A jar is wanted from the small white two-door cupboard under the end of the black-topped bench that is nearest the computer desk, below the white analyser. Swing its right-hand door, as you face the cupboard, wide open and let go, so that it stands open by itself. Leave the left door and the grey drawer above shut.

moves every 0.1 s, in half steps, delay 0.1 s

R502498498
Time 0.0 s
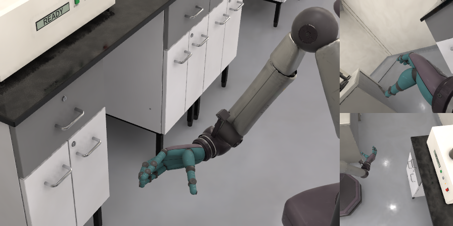C538 R508732481478517404403487520096t515488623i521606624m504606625r487607622l472604602e586652519

Rm500498500
Ri498500500m500481499r500489501l500498501
Ri496500500m500456485r500458494l502476507
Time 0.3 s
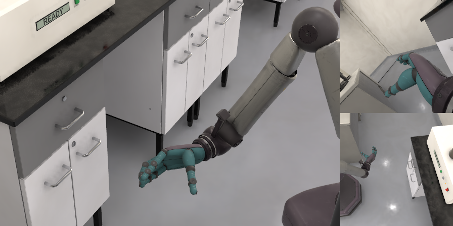C538 R508732481478517404403487520096t515488623i521606624m504604625r487606622l472604602e586652519

Ri495500500m502446462r502437467l506446496
Rm502460457r503451448l507440468
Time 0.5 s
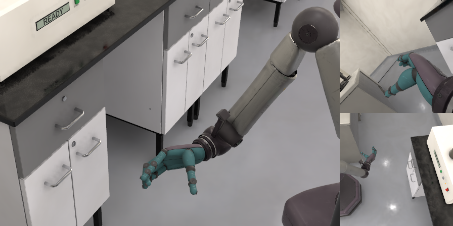C538 R508732481478517404403487520085t515488623i518605624m504571617r487575620l473588608e586652519

Ri498500500m502483470l505463455
Rl501490466
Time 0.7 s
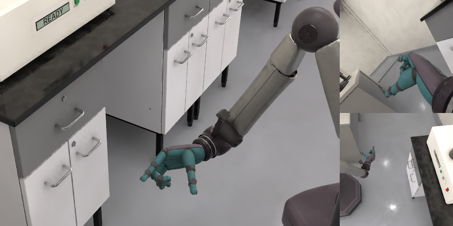C538 R508732481478517404403487520072t515488623i516604624m506545585r490540580l478541585e587652519

Rm500499494l500500486
Rt500501500i500499500m500500495r500500495l500501494
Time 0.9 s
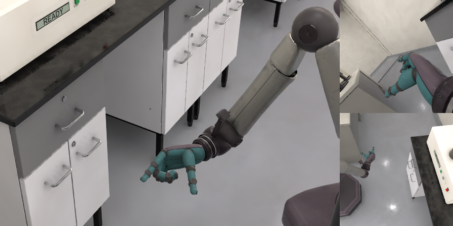C538 R508732481478517404403487520071t515488623i515605624m506543579r490540571l479538566e587652519

R493504511506500497500t500512501i500489501
R480512530515502490500t500515501i500487501
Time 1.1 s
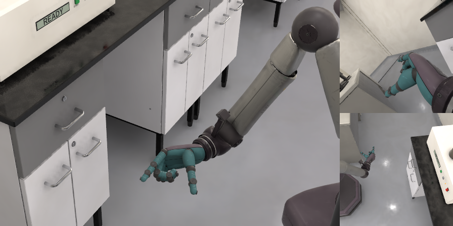C538 R508732481478517404403487520071t515488623i515605624m506543576r490540569l478538562e586652519

R463522554529502481500t500514501i500485501
R448530574541502475500t500513500i500486500
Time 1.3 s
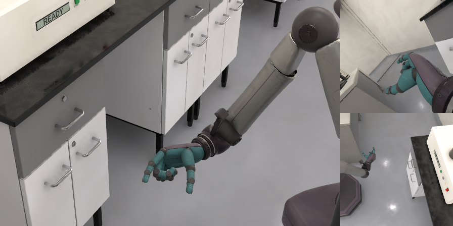C538 R507734484479522405402489519052t515501624i515593625m506543574r490540566l479539560e586652518

R439536589550504470500t500514500i500487500
R434538597556506469500t500507500i500495500l500500499
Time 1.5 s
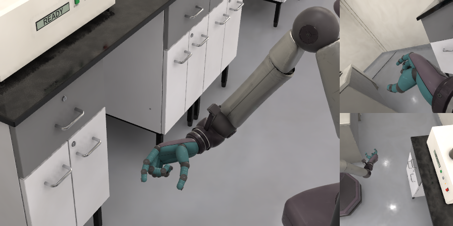C538 R502737490481534408402495519040t515508624i515584625m506543574r490540566l479539560e586651516

R433540601560508469500t501519498i501484498m500500498r500500498l500500498
R433542601562512469500t500502500i500496500m500501500r500501500l501500500e465500457
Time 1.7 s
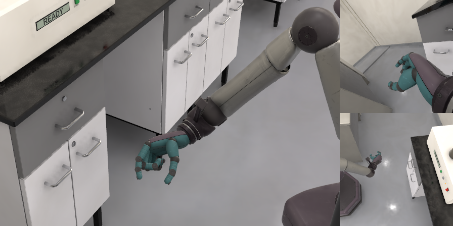C538 R497741498484549415402501519032t515514624i516580625m506543574r490540566l478539559e584650514

R433544601564518474500t501516497i501483497m500500499r500501498l501500499e457504454
R433546599563522478500t499494501i499506501m500500501r500500501l500500501
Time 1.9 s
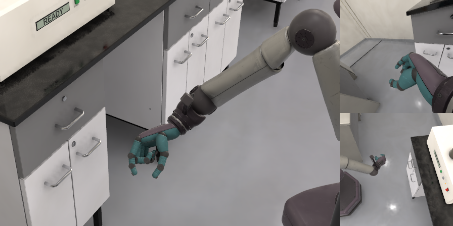C538 R492745506486564425403506523022t516521624i516572625m506544573r490540565l479539559e581651510

R433546599563524482500m500500501
R434550597562528486500t499491501
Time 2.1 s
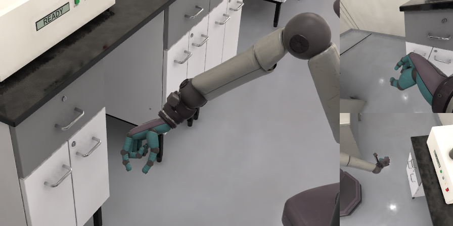C538 R488748513487574434404508528015t516525623i516568624m506543573r490540565l479539559e579651509

R434552593564530492500
R432556590563534498500
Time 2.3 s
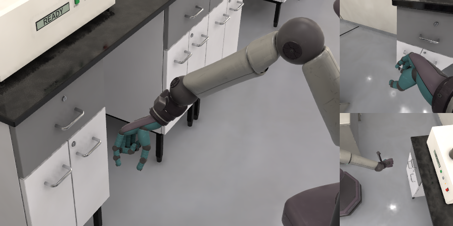C538 R483753522487585449407507536028t515517625i515577625m506544574r490540566l478539560e575653506

R431558586564534506500
R431564584563536512500
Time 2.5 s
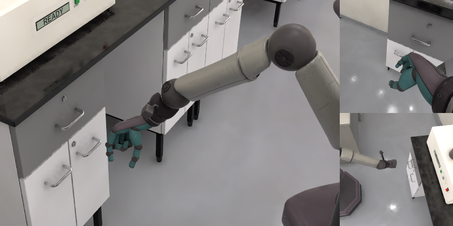C538 R476759532484594469411500547029t515516624i515577625m506544574r490540566l478539560e568657502

R438568581561536516500e470570577
R444566580558538521500e475586602
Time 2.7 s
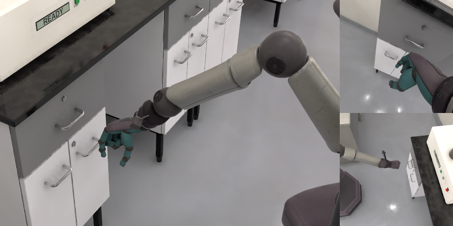C538 R469764539478597488416488553029t515516624i515578625m506544574r490540566l478539560e565662506

R448562578555536527500
R448556574554534533500
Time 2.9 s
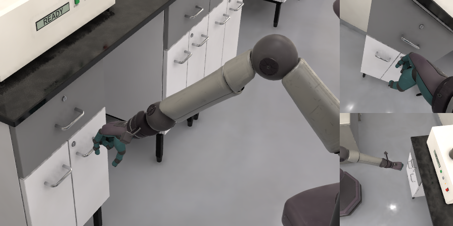C538 R465770547474596506423476559029t515516624i515578625m506544574r490540566l478539560e563669514

R451552567552532535500
R459550555546528534500
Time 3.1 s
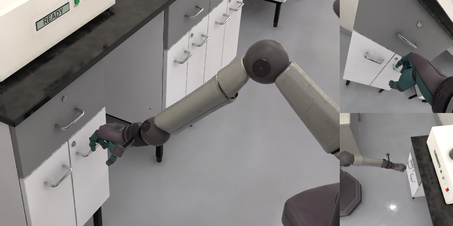C538 R460774554467592523431460561029t515516624i515578625m506544574r490540566l478539560e559678518

R469544542540524531500
R478540534533520528500
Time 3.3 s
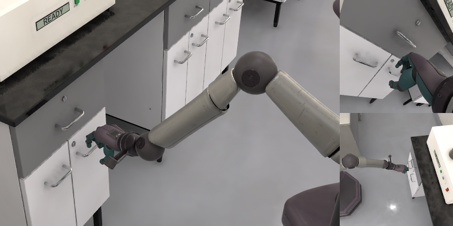C538 R457777558463586534438450560029t515516624i515578625m506544574r490540566l478539560e556682518

R485528522524514521500
R491518511514508514500
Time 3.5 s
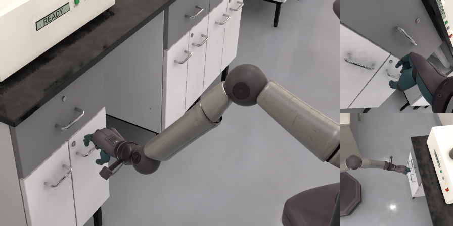C538 R454781562458578546447437557029t515516624i515578625m506544574r490540566l478539560e551693517

hold
R500502500
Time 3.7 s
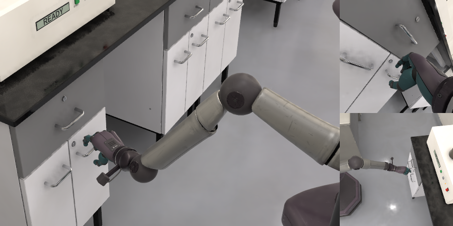C538 R454782563456575550451434556029t515516624i515578625m506544574r490540566l478539560e550696517

hold
hold
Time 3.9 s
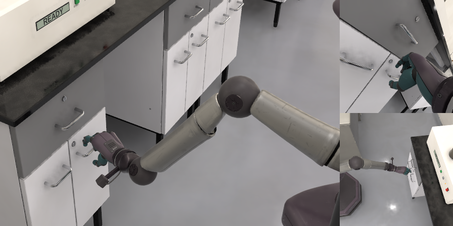C538 R453782563456574551451433556029t515516624i515578625m506544574r490540566l478539560e550696517

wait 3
R502496500
hold
hold
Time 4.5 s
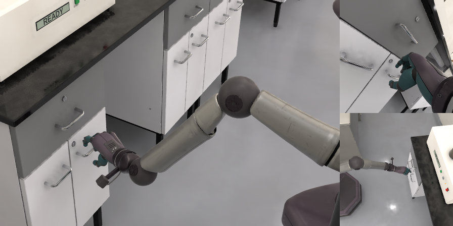C538 R453782563456574551451433556029t515516624i515578625m506544574r490540566l478539560e550696517

R499508508t500506500i500495500
R496520516
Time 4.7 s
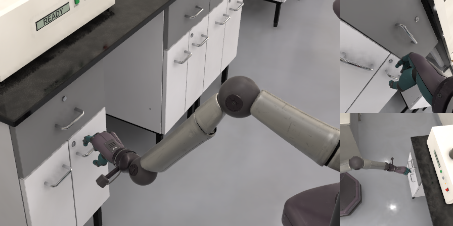C538 R453782563456574551451433556029t515516624i515577625m506544574r490540566l478539560e550696517

R491532525500502500500t500505500i500495500
R486538529t500504500i500495500
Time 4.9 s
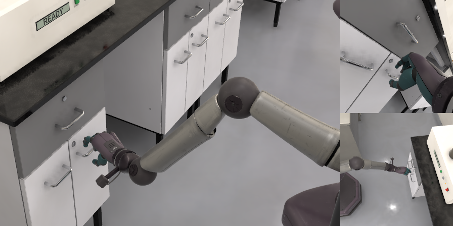C538 R453784565456574551451433556022t515521624i515574626m506544574r490540566l478539560e549699517

R486538529t500504500i500495500
R485536524t500504500i500494500
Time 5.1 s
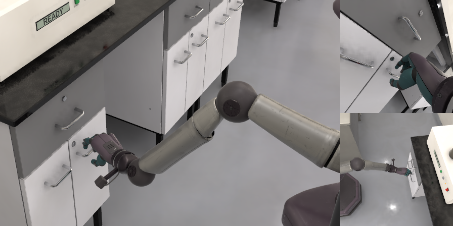C538 R452787567456574551452433556019t515523624i515571626m506544574r490540566l478539560e548703518

R487528521t500504500i500494500
R488524517t500504500i500494500
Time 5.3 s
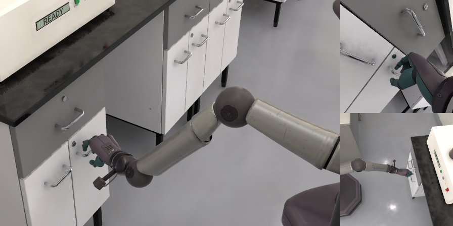C538 R451790569456574551452433556016t515525624i515568626m506544574r490540566l478539560e548705518

Rt500504500i500494500
R497506506500500500500t500504500i500494500
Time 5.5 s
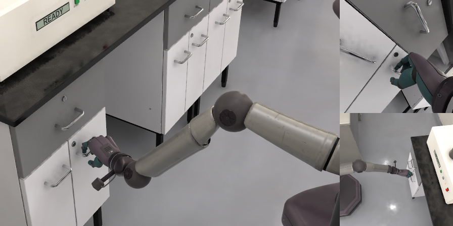C538 R449792571456574551452433556011t515528624i515564626m506544574r490540566l478539560e548710518

Rt500504500i500494500
Rt500504500i501494500
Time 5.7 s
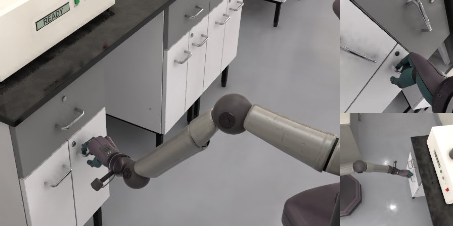C538 R449793571456574551452433556006t515530624i516560626m506544574r490540566l478539560e548710518

Rt500505500i501494500
Rt500505500i501497500
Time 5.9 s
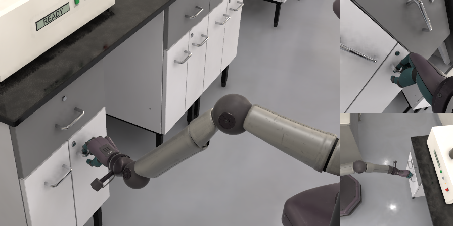C538 R449793571456574551452433556003t515533624i516557626m506544574r490540566l478539560e548710519

Rt500505500i500499499
Rt500505500
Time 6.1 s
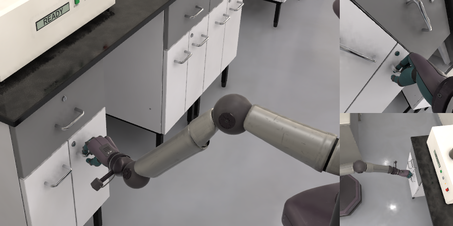C538 R449793572456574551452433556000t515535624i516557627m506544574r490540566l478539560e548710519

Rt500505500i500499499
Rt500505500
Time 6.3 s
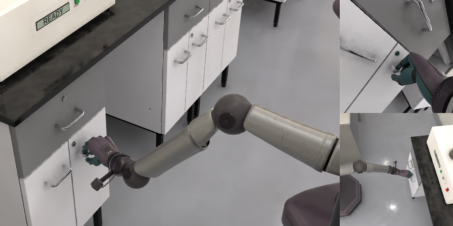C538 R449793571456574551452433556000t515539625i516557626m506544574r490540566l478539560e548710519

Rt500504498i501494498
Rt501514494i503483494m500500498r500501498l501500498
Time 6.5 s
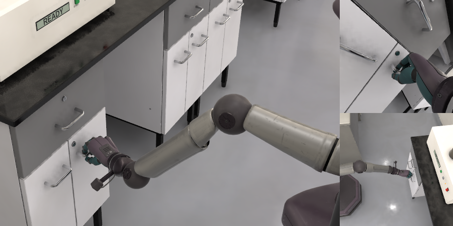C538 R449793571456574551452433556000t515541625i516557626m506544574r490540566l478539560e548710519

R500496498t503524487i505472486m500500497r500500497l501500497
Rt504526485i506469483m500500497r500500497
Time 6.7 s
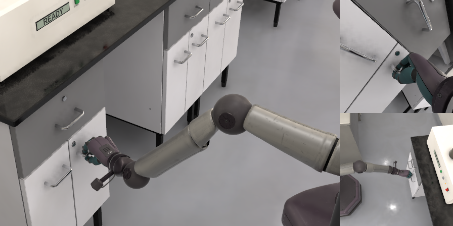C538 R449793572456574551452433556000t516545623i517554625m506544573r490540565l479539559e548710519

Rt504529483i506467480m500500497r500500497l501500497
Rm500500497r500500497
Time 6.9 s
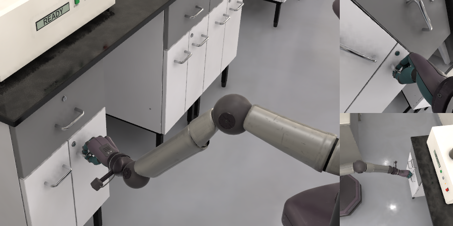C538 R449793572457574551452433557000t515546622i517554625m506544571r490540563l479539557e548710519

Ri507467480m500500497r500500497l500500498
Rm500500497r500500497l500500498
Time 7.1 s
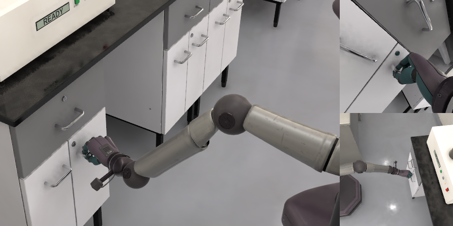C538 R449793572457574551452433557000t515546622i517553625m506544569r491540561l480539555e548710519

Rm500500497l500500498
Rm500500497r500501497l500501498
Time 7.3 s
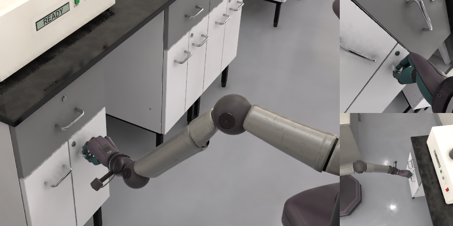C538 R449793572457574551452433557000t514546622i517553625m506544568r491540560l479539554e548710519

R509496495500496500500m500500497
R519496490500492500500m500500497r499501498l500501499
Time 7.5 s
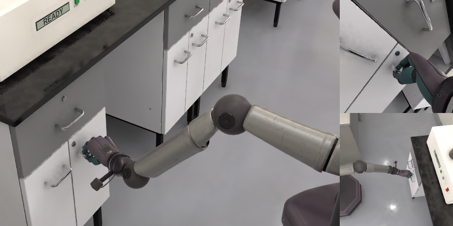C538 R449793572456574551452433557000t514546622i517553625m506544565r491541558l479540553e548710519

R540496489500484500500m500501498r499501499l500501499
R560496487500478500500
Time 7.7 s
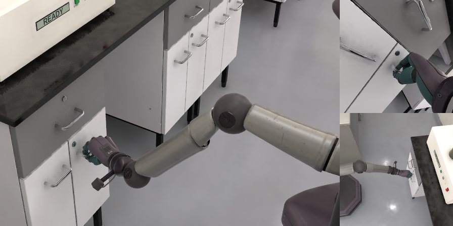C538 R450793571455574550450433555000t514546622i517553625m506544564r490541557l479540552e549708520

R580494490500470500500r500502499l500501499
R595494498502462500500
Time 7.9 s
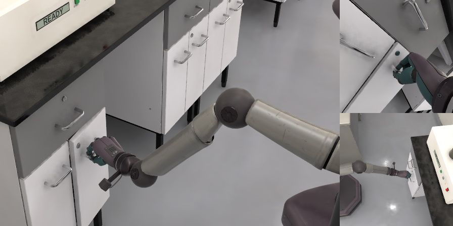C538 R454793570453574548448433553000t514546622i517553625m506545563r490541557l478541552e550705521

R608494507500456500500
R613494518500454500500
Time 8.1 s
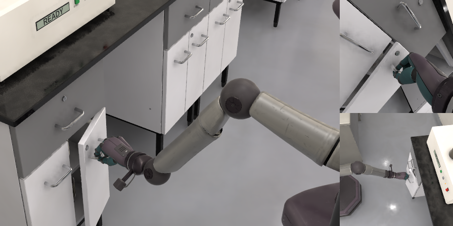C538 R462793570448574542442433546000t513546622i517552624m506545563r490543556l478542551e555699527

R613496530498454500500
R609496544498454500500t507529483
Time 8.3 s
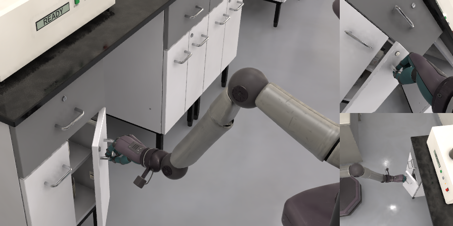C538 R471793571443574535436433538000t512545622i517552624m506545563r490543556l478542551e561696533

R602496555498452500500
R597494566500452500500t507527486i506472484
